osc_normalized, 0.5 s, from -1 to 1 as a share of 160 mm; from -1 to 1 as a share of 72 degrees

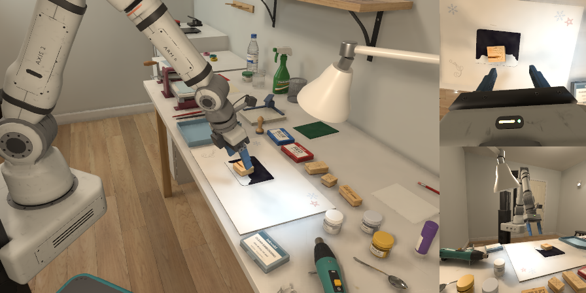R 360 -418 99, 31 -21 -93, -56 -83 0, 71. Camera -380 -691 583, 79 36 -49, 41 -91 0

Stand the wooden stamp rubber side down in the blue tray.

[0.293, 0.143, -0.111, 0.005, 0.007, -0.001, -0.30]
